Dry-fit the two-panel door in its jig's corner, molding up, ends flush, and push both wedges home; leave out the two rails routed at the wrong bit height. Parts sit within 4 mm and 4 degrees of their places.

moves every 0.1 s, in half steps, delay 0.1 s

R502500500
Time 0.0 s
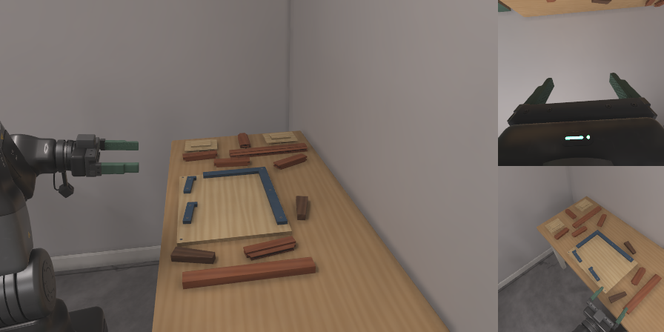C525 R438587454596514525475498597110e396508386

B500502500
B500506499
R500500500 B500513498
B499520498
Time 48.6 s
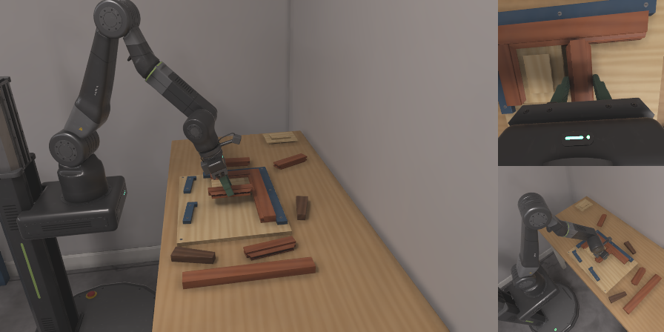C525 R482652527533594505514500401044e410522545

R498526502
R498530500
R498526500
R498516500
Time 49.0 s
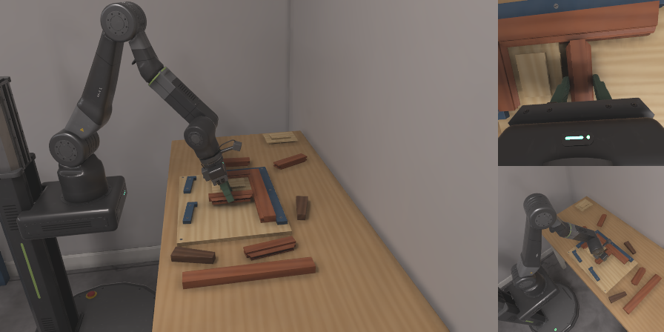C525 R482657527533594505514500401044e415525545

R500508500
R504502502
R508500502
R512500502
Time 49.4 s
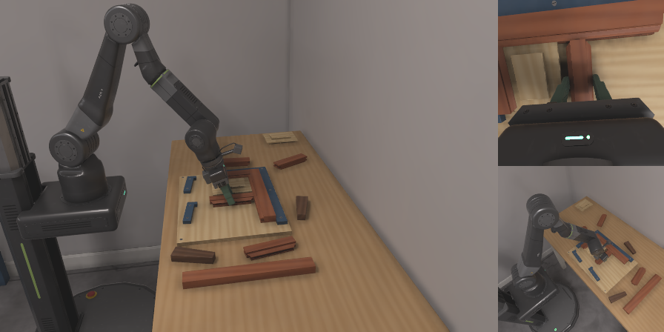C525 R483658527533594505514500401044e416526545

R512500502
R512500504
hold
hold
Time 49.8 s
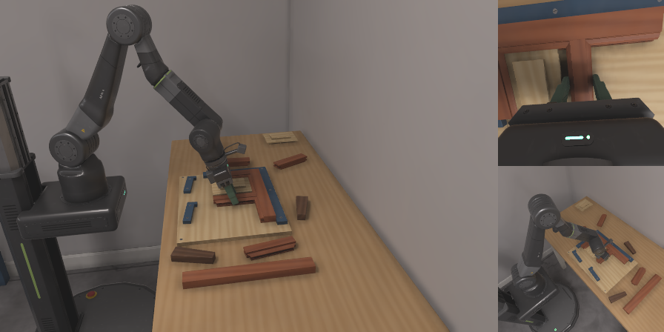C525 R485658527533594505514500401044e417527545

R502500502500500498510
R502500502500500498507
hold
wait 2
R498500500
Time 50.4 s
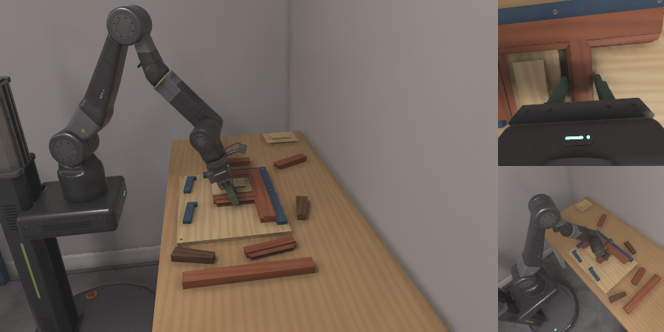C525 R486659527534594505514500401051e418527545

hold
hold
hold
R498474500
R498450506500500500532
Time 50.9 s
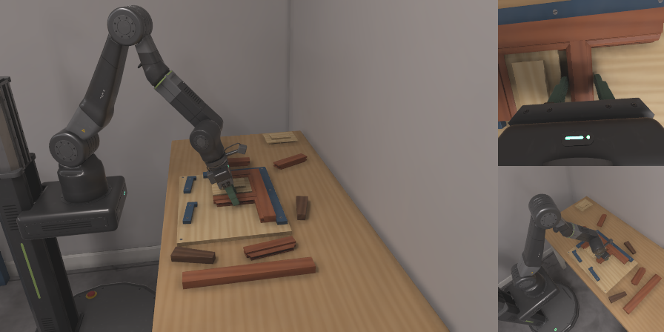C525 R486658527534594505514500401051e416526545

R504434530
R514434560
R521456586500500498500
R525482600
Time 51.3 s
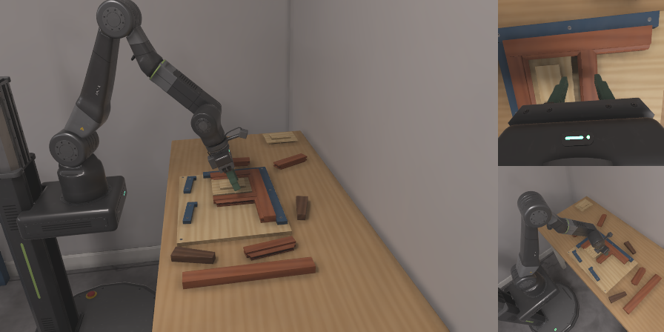C525 R488645536534594505514500401059e408521551

R527496606500500498500
R527498608
R525498608
R525498606502500496500
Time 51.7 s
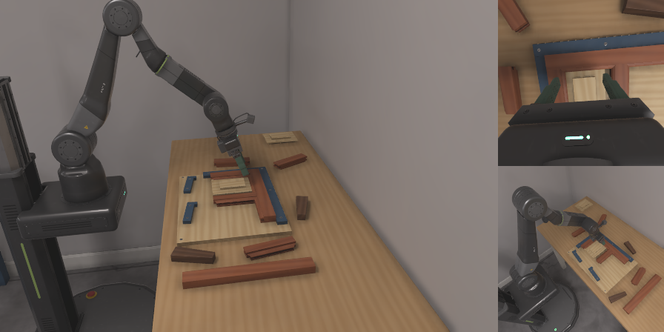C525 R495644559535594504513500401083e410523562

R527498606
R527498606
R527498606500498498500
R525498606500498496500
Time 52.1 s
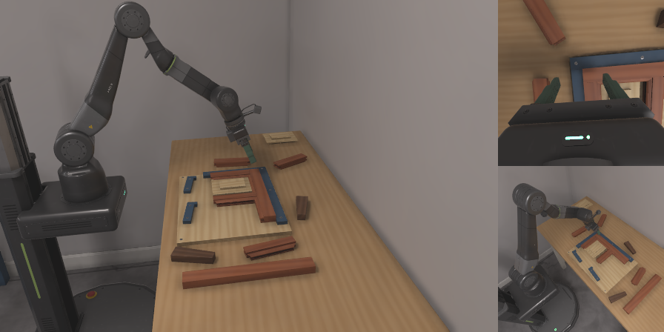C525 R501644582536593505513500401083e414527573

R525498606
R527498606502500498500
R527500604502500498500
R527498604502500496500
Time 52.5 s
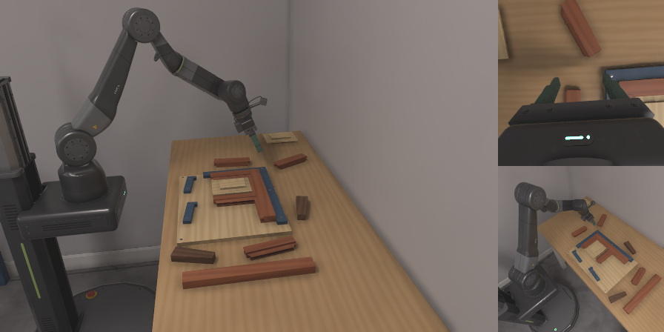C525 R508644606538592505514500401083e417533584

R527498606
R525498606502498498500
R527498604502498498500
R527496604
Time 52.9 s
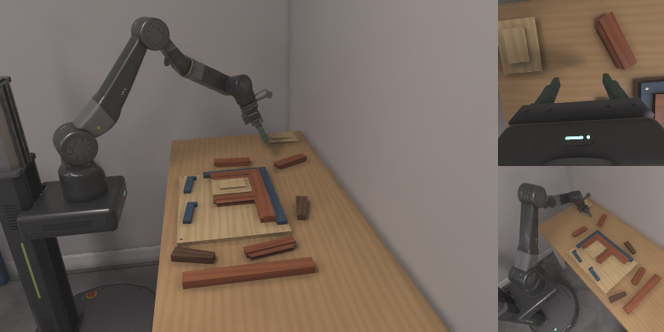C525 R514644629539592505514500401083e420542596

R527498604500500496500
R527500604
R527504602
R529510594502500498500
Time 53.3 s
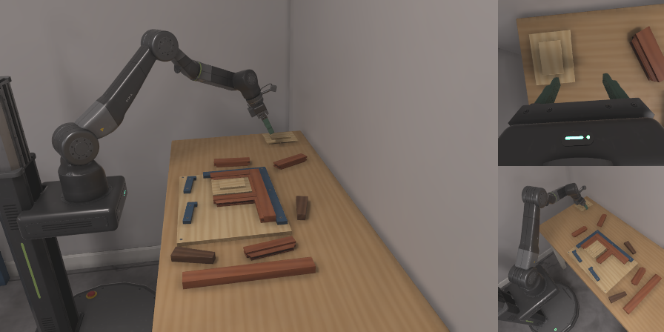C525 R521644652541591505514499401083e424555609

R530526572
R530538546502498498500
R522536522
R514526506
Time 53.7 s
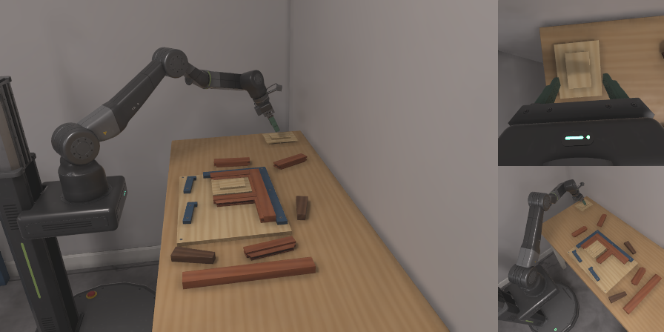C525 R528651666541591506515500401083e429570616

R506512498
hold
hold
hold
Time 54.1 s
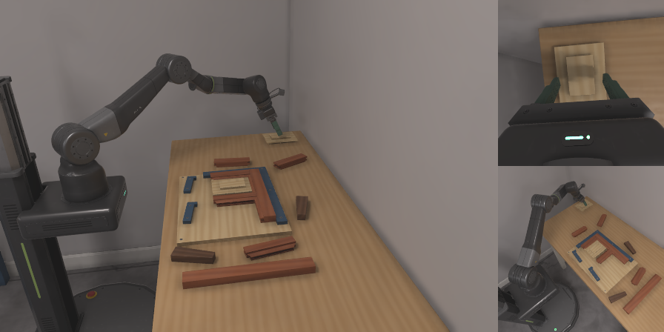C525 R529654667542591506515500401083e430572617

hold
R498496496
hold
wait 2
R504512498
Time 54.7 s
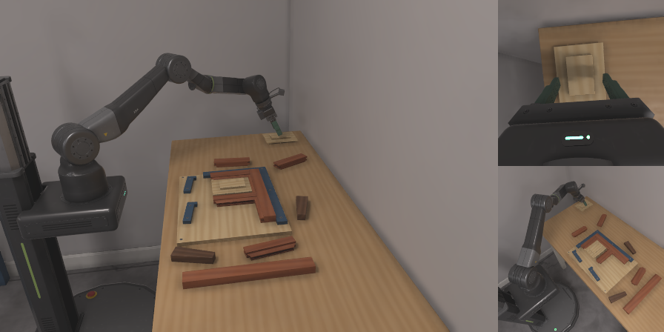C525 R529654666542591506515500401083e430571616

R510524500
R510526500500502498500
R506516500
R502504498
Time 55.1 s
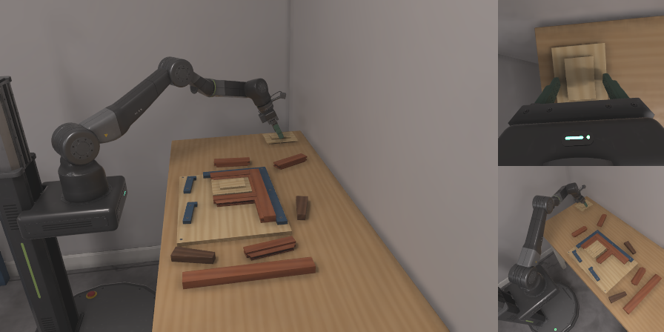C525 R531659667542590506514500401083e432576617

R500500498
hold
R498498498500500500460
R498498498500500500460
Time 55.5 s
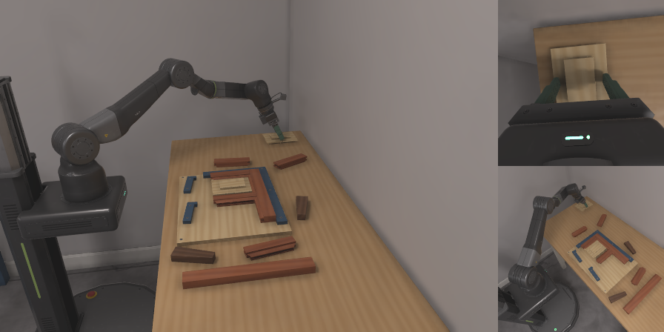C525 R531659667542590506514500401083e432576618

R498498498500500500460
hold
R498498498500500500473
hold
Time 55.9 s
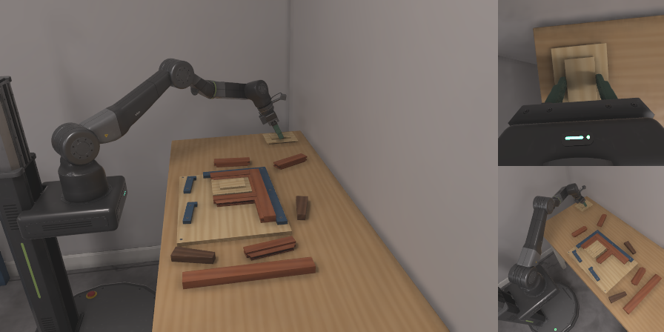C525 R531659667542590506514500401057e432577618

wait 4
R498476496
R498452492
R492428474
R484424448
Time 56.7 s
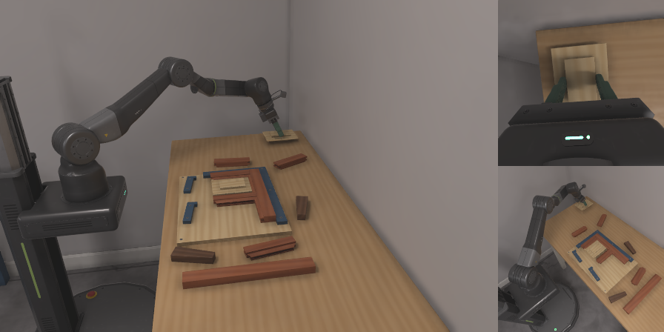C525 R531653666542591505514499401057e430570615

R477444420
R473474402
R471492396
R469496394
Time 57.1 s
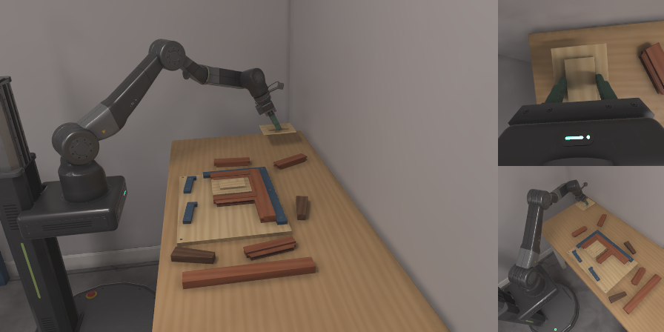C525 R525644645542590506514500401057e426552604

R469498394
R471496394
R471496396
R469498396
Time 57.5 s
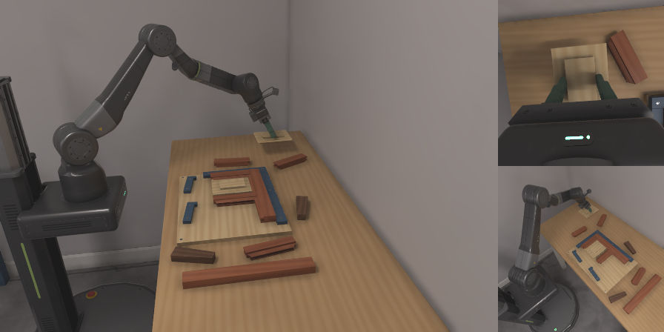C525 R519644623542590506514500401057e422540592

R469498394
R471498394
R471498394
R469498394
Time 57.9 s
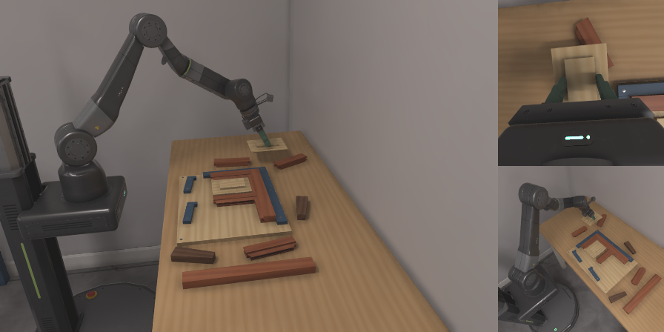C525 R512644600542590506514500401057e418532580

R469496396500502500500
R471498396
R471498396
R471498396
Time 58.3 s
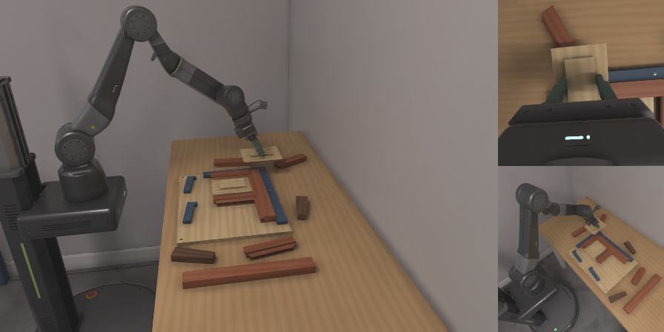C525 R506644580542590506513500401057e414527569

R469498396
R469498396
R469498396
R471498396
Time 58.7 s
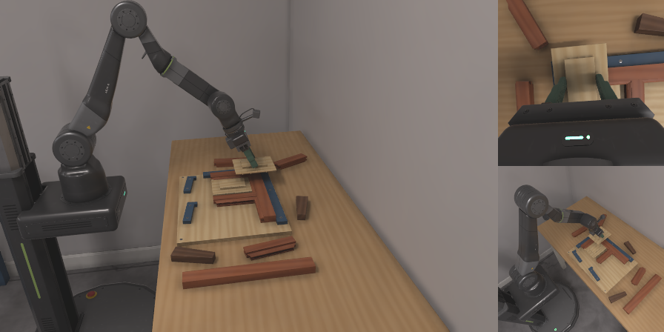C525 R500644558542590506513500401057e411523559

R471498396
R471498396
R469498396
R469498398
